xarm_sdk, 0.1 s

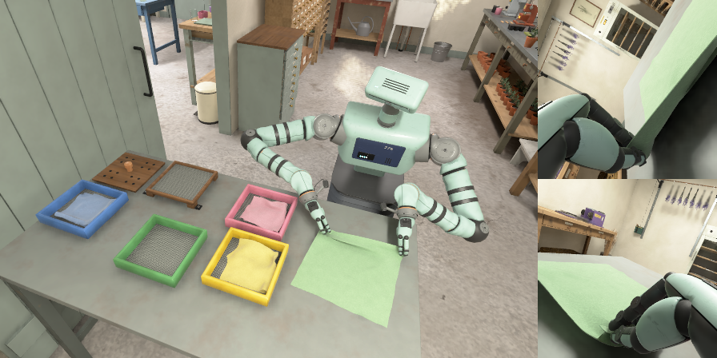R 520 -116 32, 16 57 -81, 90 25 35, 0, tips 11 34 105, 19 39 104, 3 40 106. L 521 137 29, 40 21 -89, -92 6 -39, 0, tips 12 -32 105, 16 -41 105, 3 -41 105. Base. Camera 1296 -103 858, -74 -23 -63, -33 94 4
right.set_servo_cartesian([520.0, -116.2, 32.4, 156.6, -28.2, 117.1])
right.set_gripper_position(0)
right.move_thumb(10.9, 33.8, 104.5)
right.move_index(18.9, 38.9, 104.4)
right.move_middle(2.6, 39.5, 106.0)
left.set_servo_cartesian([521.4, 136.9, 28.7, -156.2, 12.5, -88.3])
left.set_gripper_position(0)
left.move_thumb(11.7, -32.1, 105.4)
left.move_index(15.6, -41.0, 104.9)
left.move_middle(2.5, -41.4, 105.4)
base.move(0.0, 0.0, 0.0)

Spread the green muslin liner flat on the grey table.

right.set_servo_cartesian([514.9, -116.5, 33.5, 156.9, -24.5, 124.0])
right.set_gripper_position(4)
right.move_thumb(13.9, 48.8, 99.1)
right.move_index(16.7, 31.8, 101.0)
right.move_middle(4.2, 33.5, 103.0)
left.set_servo_cartesian([521.4, 137.3, 28.7, -156.2, 12.5, -88.3])
left.move_thumb(14.0, -50.4, 98.7)
left.move_index(16.3, -29.7, 100.7)
left.move_middle(3.5, -36.3, 102.6)
base.move(-0.2, 0.2, 0.0)
